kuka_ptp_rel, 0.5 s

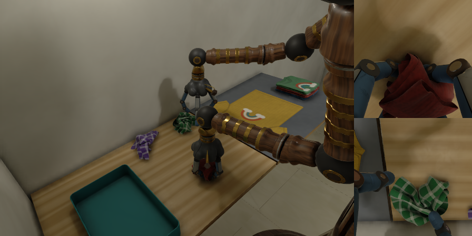R joints 22 41 -71 73 38 -88 -2, 707 -59 125, 1 0 -100, 71 70 1, 89, tips 0 -54 179, 146 0 158, 0 54 179, -144 0 160. L joints 60 -23 -54 102 -18 -88 -98, 448 135 18, 0 0 -100, 0 100 0, 37, tips 0 27 178, 29 0 177, 0 -29 177, -28 0 177. Torso joints 598. Base. Camera -43 625 778, 67 -48 -57, -63 -78 -8

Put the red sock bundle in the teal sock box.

R: PTP_REL {A1 0.05, A2 -0.02, A3 -0.02, A4 0.09, A5 -0.02, A6 -0.04, A7 0.02}
L: PTP_REL {A1 -0.10, A2 -0.66, A3 -0.91, A4 4.88, A5 -0.80, A6 -4.51, A7 -1.10}
L: GRIP(39.1)
L: SET_thumb({thumb_x 0.0, thumb_y 0.8, thumb_z 0.9})
L: SET_index({index_x 1.1, index_y -0.6, index_z 0.7})
L: SET_middle({middle_x 0.0, middle_y -1.0, middle_z 1.1})
L: SET_ring({ring_x -0.9, ring_y 0.0, ring_z 0.5})
